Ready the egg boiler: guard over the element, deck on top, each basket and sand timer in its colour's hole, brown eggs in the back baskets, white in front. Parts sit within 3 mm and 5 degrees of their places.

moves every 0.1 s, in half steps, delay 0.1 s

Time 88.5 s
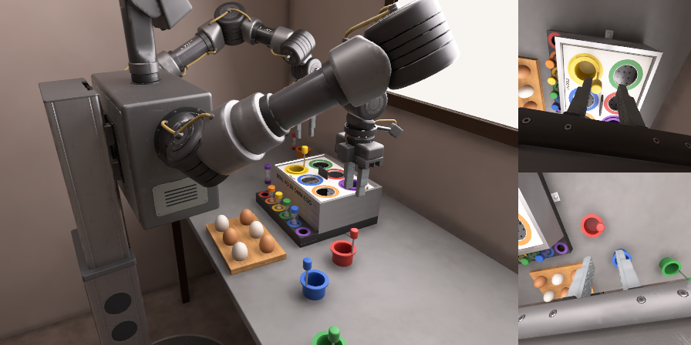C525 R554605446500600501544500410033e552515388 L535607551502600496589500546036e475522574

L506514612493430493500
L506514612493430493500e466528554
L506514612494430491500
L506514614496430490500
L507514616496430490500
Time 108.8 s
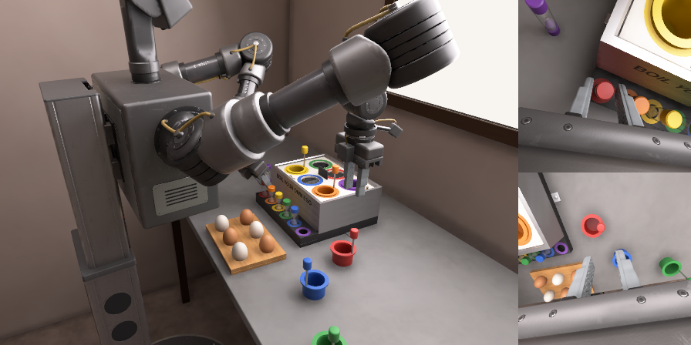C525 R554605447500600500544500410033e552515388 L503646536542585532560500420033e496540544

L500468500
L501440504498500500500
L499418508497500505500
L498408527492498511500
L499414545485498521500
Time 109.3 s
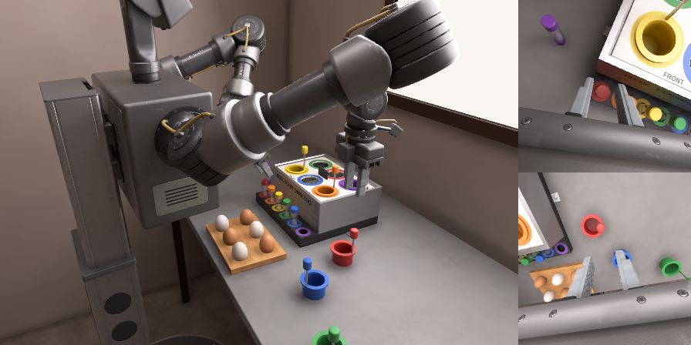C525 R554605446500600501544500410033e552515388 L503631538539587530561500421033e487523554

L500422561479500530500e368436659
L499430569473500535500e365458640
L499430569471500535500
L499430567473500535500
L499438559477502530500
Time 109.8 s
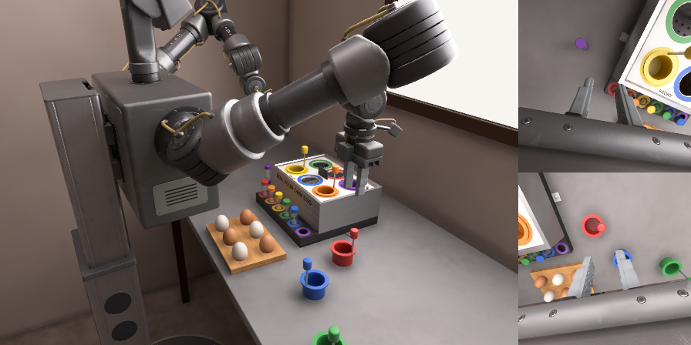C525 R554604447500600500544500410033e552515388 L503610556510599507561500421033e456512585

L499452547482500525500
L499470531488500516500
hold
L498498502498500502500
L500500498
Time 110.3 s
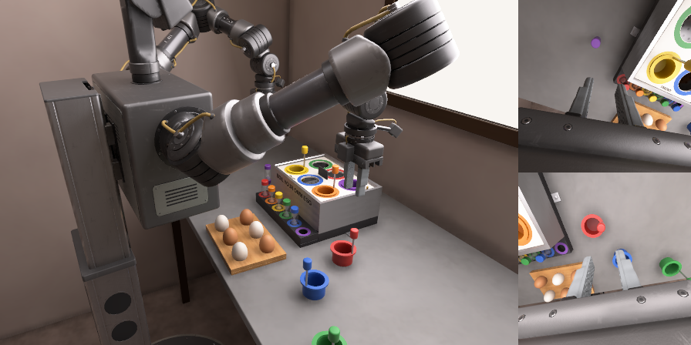C525 R554605447500600500544500410033e552515388 L503604561500600500561499421033e451512588

hold
L500500500
R500494500e500492502 L500494500e500488498
R500480500e500480502 L500480500e500476498
R500464500e500466502 L500466500e502464498
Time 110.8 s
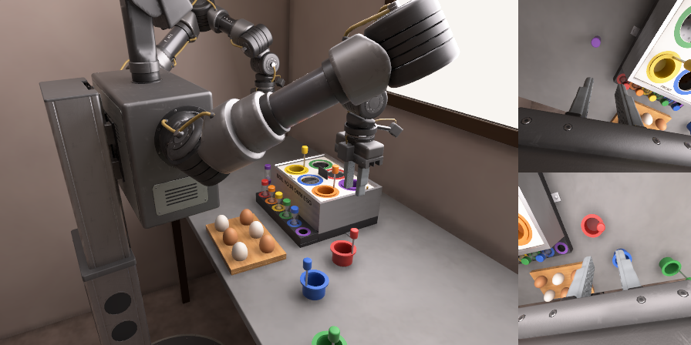C525 R554603447500600500544500410033e552513388 L503603561500600499561500421033e451509588

R498454498e500458500 L498454500e498456500
R498444500e498450498 L498444500e496450499
R500446500e498450498 L500444500e496450499
R500452500e498454500 L500452500e500454498
R500458500e500458502 L500458500e500456500
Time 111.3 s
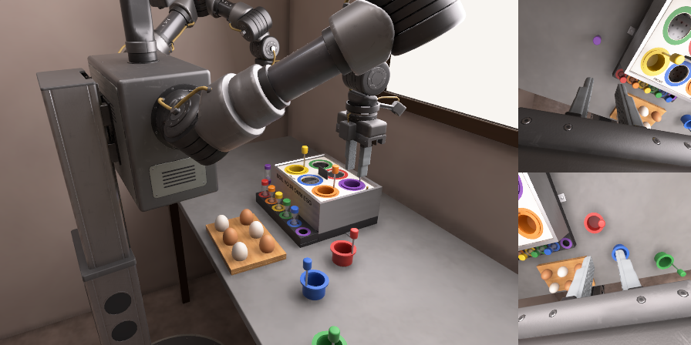C525 R554590447500600500544500410033e551501387 L503590561500600500561500421033e450497588

R500458500e500456502 L500458500e500456500
R500458500e500456502 L500458500e502456500
R500454500e500456500 L500454500e500456500
R498458500e500458502 L498458498e500458500
R500460500e500458502 L500458500e500458500
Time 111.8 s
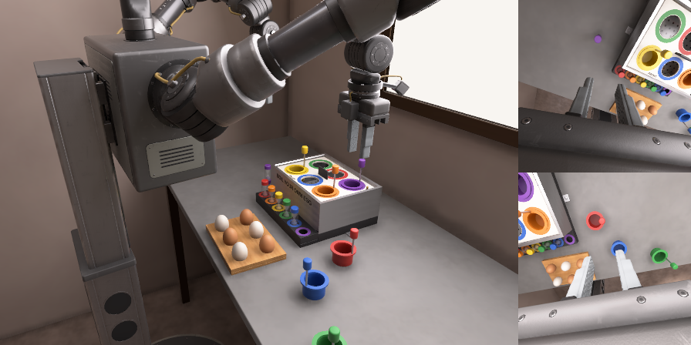C525 R554579447500600500544500410033e551490388 L503578561500600500561500421033e450486587

R500458500e500458500 L500458500e500458500
R500456500e500458500 L500458500e500458500
R500464500e504462501 L500466500e502462502
R500478498e507470503 L500478500e505472503
Re505488503
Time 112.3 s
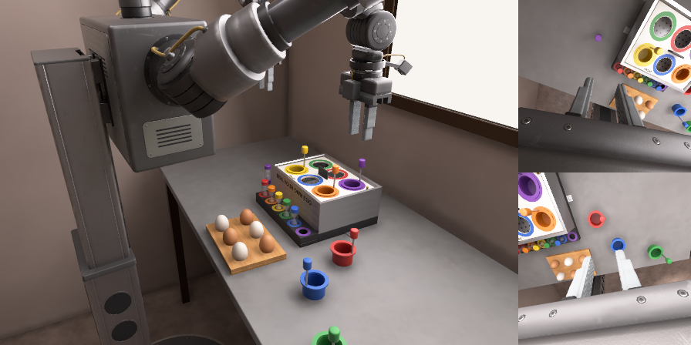C525 R554570447500600500544500410033e552480388 L503569561500600500561500421033e451476588

R500498500
L500500500
hold
hold
hold
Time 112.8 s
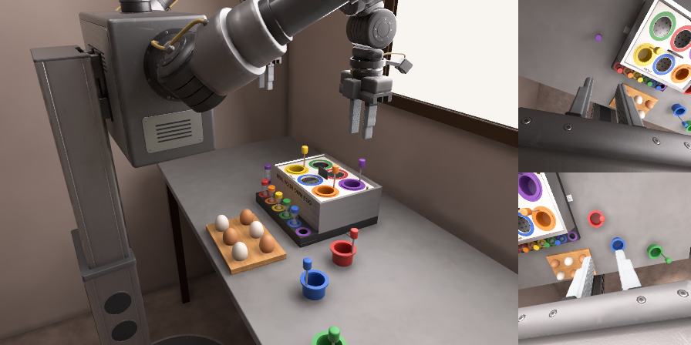C525 R554569447500600500544500410033e552480388 L503569561500600500561500421033e451476588

B500500492
B500500478
B500500466
R501502494 L503498495 B500500466
B500500480
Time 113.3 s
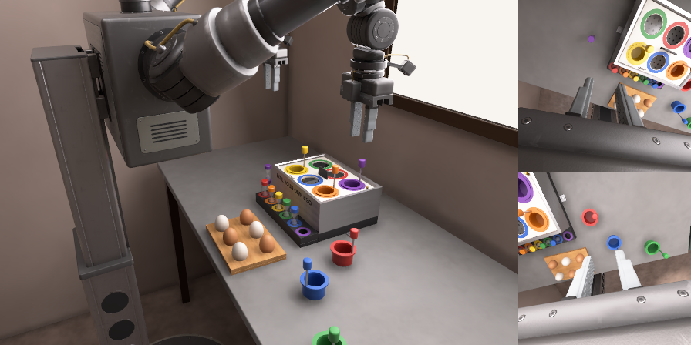C525 R552570435500600501536500407033e546480378 L512569554500600500554500416033e461476586

R500500500 L498498500 B494500494
B481500501
B466500501
B453500501
B444500500
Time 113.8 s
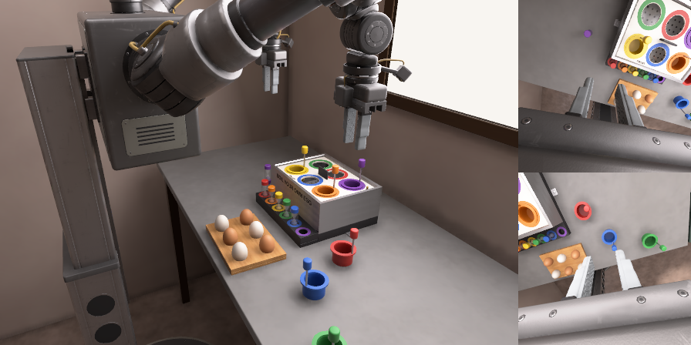C525 R539570430500600500536500407033e535480372 L498570549500600499554499416033e451476580

B439500500
B440500500
B446500500
B456500500
B468500500
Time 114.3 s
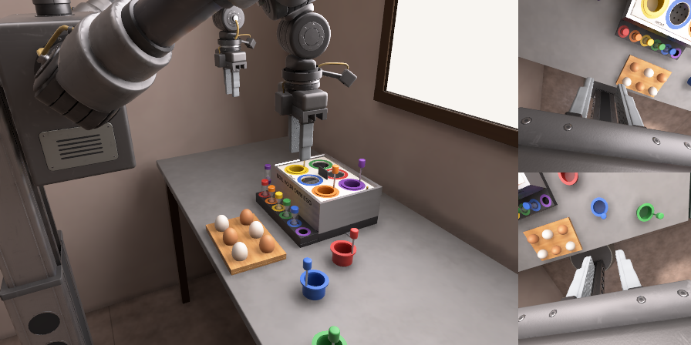C525 R513569417501600501536500407033e508480359 L472569535500600500554500416033e425476567

B484500500
B496500496
B501500487
B501500474
L502500498 B500500462
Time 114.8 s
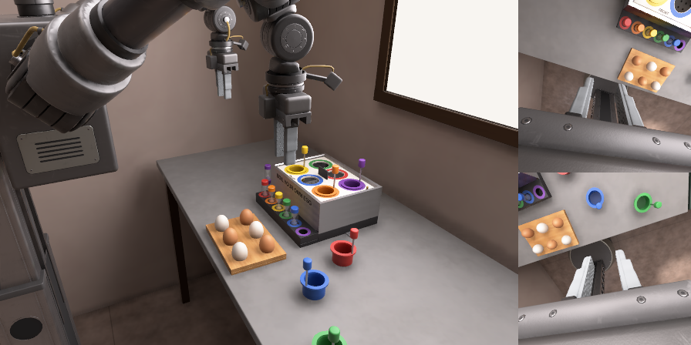C525 R511570412500600500532500405033e502480353 L475570532500600499551499414033e426476564

R493496493 L497496492 B500500451
B499500442
R497500494 B500500433
B500500427
B500500422
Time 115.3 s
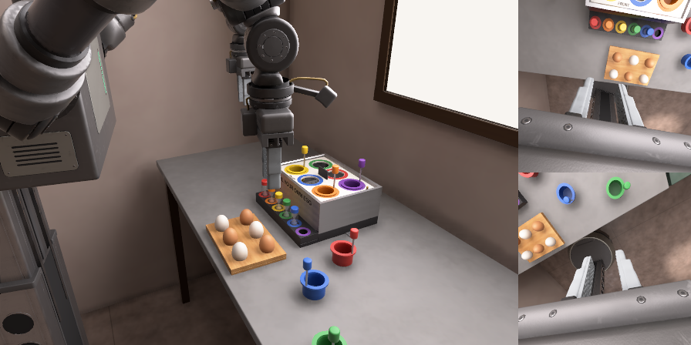C525 R502569384500600500511500401033e481480329 L492569510500600500531500405033e452476552

R502500500 L502500500500502500500 B500500420
B500500420
B500500420
B500500423
B500500428
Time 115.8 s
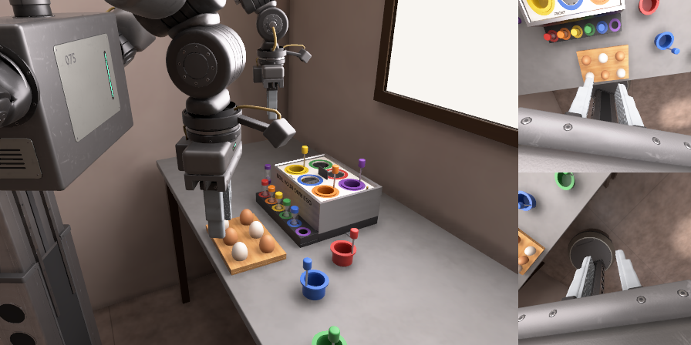C525 R479570350501600500480501402033e446480306 L510569472500600500499500400033e482476527

B500500436
B500500444
R499498504 L499500504 B500500454
B500500465
L499500504 B500500477
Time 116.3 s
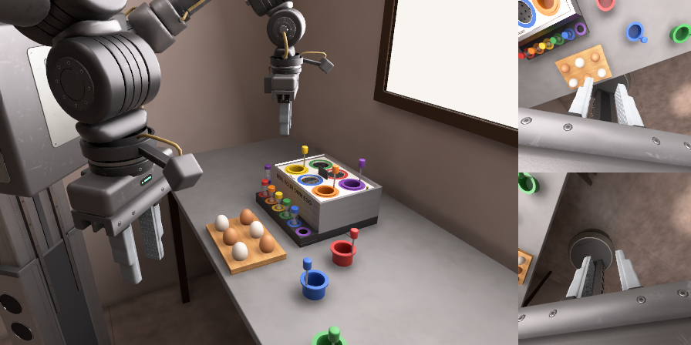C525 R464570336501600500464501407033e420480297 L513569451500600500482500402033e498476507

R503498504 L501500504500498500500 B500500489
L501500506
R503500504 L501500504
hold
R500500500
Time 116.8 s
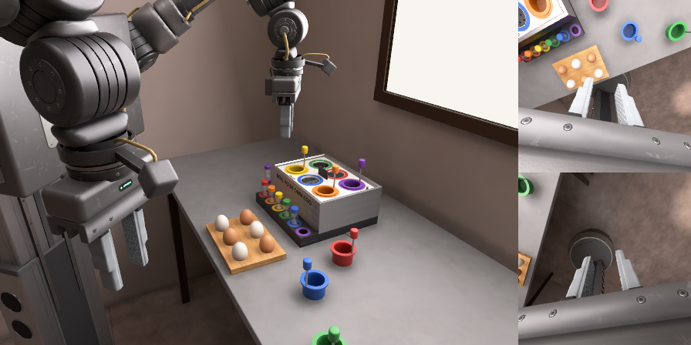C525 R462569335500600500462500408033e417480297 L514569449500600500481500402033e499476505

hold
hold
hold
hold
L498512527500498500503
L495526556500496500500
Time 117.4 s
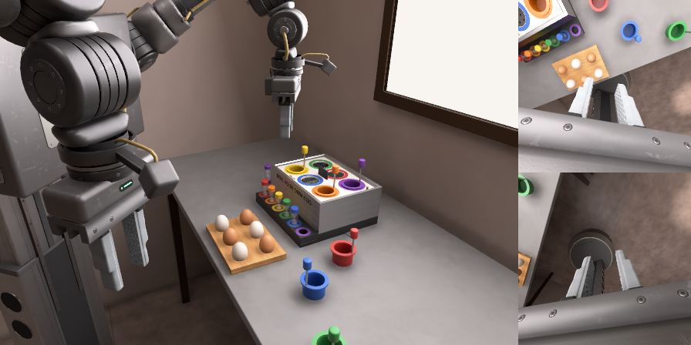C525 R462569335500600500462500407033e417480297 L514569449500600500481500402033e499476507

L493538584500496500500
L494544598500494500500
L493550605500494500500e500554599
L493550605500494500500
L492548603500494500500
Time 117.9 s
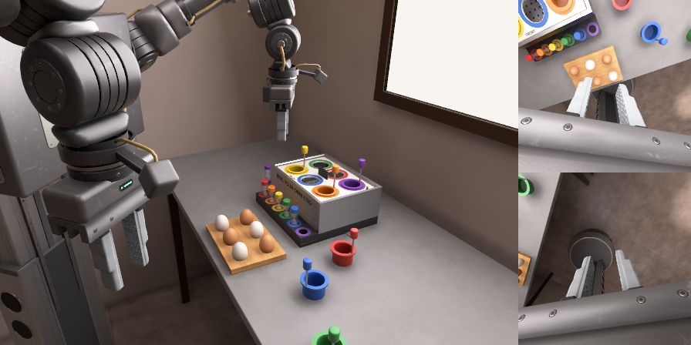C525 R462569335501600500462500407033e417480296 L512581475500600500487500401036e499487530

L492546601500494500500
L490548603502494500500
L491548605502494500500
L492548603500494500500
L492548603500494500500e449566585
